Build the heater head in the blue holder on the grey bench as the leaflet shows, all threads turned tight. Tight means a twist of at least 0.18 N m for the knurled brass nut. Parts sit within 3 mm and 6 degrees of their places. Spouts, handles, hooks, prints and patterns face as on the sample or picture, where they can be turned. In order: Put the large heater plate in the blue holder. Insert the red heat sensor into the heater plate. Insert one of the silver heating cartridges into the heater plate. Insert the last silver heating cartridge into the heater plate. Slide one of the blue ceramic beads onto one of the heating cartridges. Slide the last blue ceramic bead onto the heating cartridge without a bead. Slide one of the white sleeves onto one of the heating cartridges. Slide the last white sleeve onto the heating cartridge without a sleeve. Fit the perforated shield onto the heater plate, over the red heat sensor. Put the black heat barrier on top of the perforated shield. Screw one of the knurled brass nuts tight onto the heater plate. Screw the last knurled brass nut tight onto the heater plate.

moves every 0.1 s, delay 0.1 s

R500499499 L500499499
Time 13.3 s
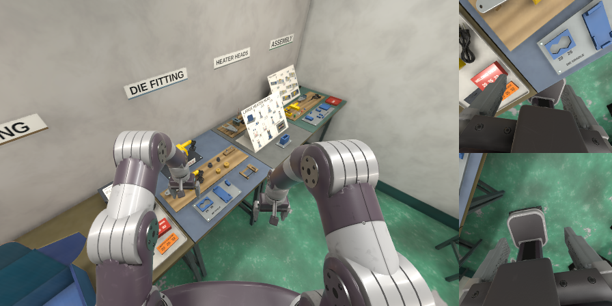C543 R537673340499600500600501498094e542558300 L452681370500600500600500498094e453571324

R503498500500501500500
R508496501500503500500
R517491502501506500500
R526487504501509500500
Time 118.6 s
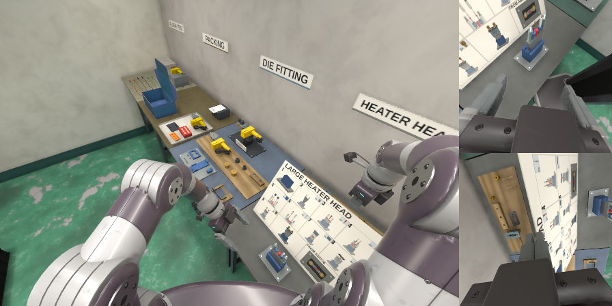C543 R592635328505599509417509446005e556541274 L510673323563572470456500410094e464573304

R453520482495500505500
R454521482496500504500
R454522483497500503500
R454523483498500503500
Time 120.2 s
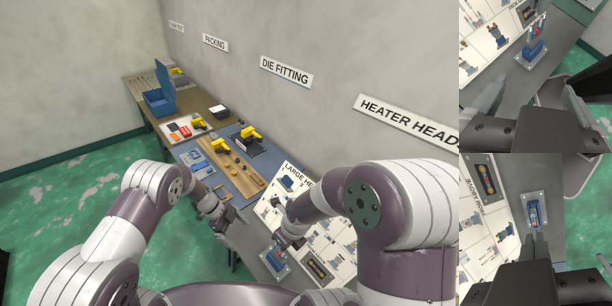C543 R543666311499600502417500445005e545546278 L510673323563572470456500410094e464573304

R497506501499500499500
R498507501
R499507501
R500511500
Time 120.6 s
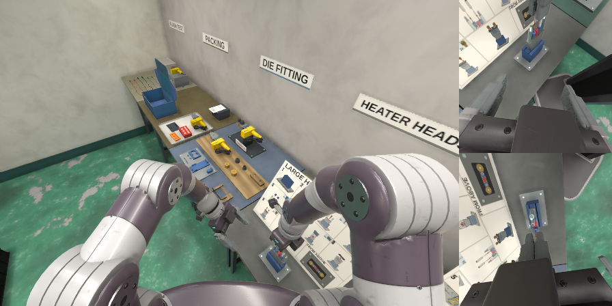C543 R542669311500600501417500444005e545548282 L510673323563572470456500410094e464573304

R500515499
R500513499
R499509499
R499505499
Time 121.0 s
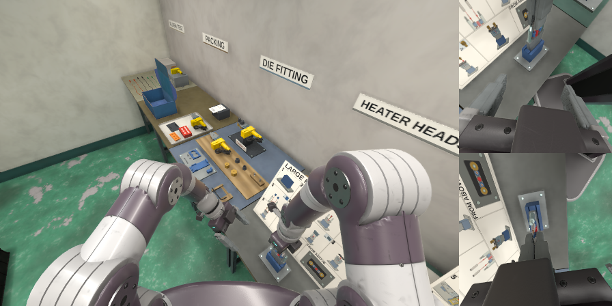C543 R542675311500600501417500445005e544551288 L510673323563572470456500410094e464573304

hold
hold
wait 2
R500499499500500501510
R500499499500500501508
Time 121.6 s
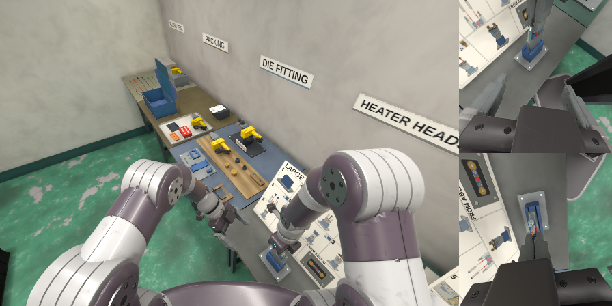C543 R542675311499600501417500445005e544552288 L510673323563572470456500410094e464573304

hold
hold
R500496499
R500490499
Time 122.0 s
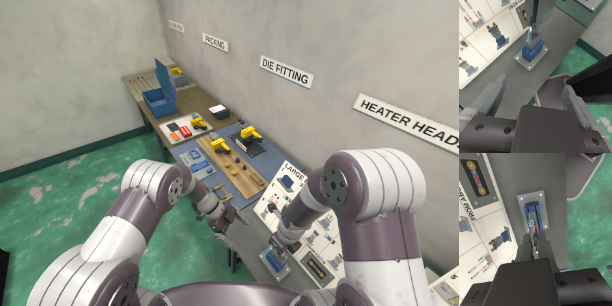C543 R542675311499600501417499445013e544552288 L510673323563572470456500410094e464573304

R501482500500498499500
R503472501500495499500
R508465507500492499507
R515462514500488499500
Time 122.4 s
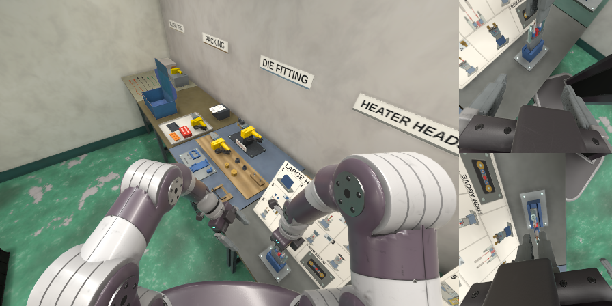C543 R543665312499600501420500440014e546545278 L510673323563572470456500410094e464573304

R522461521500485498505
R526463524499485498500
R527466526499485498505
R529468529501485497500
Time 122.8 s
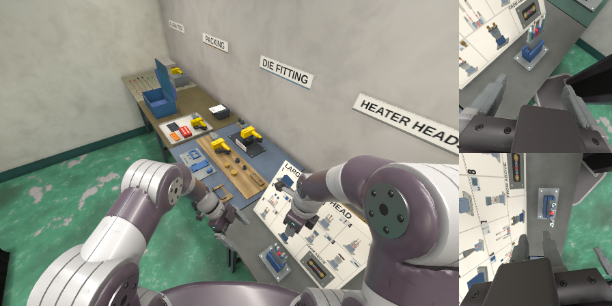C543 R553649322501600501435501424030e548542273 L510673323563572470456500410094e464573304

R531472531502485497505
R532475532503485497500
R534479534505485496505
R535484535505485495500
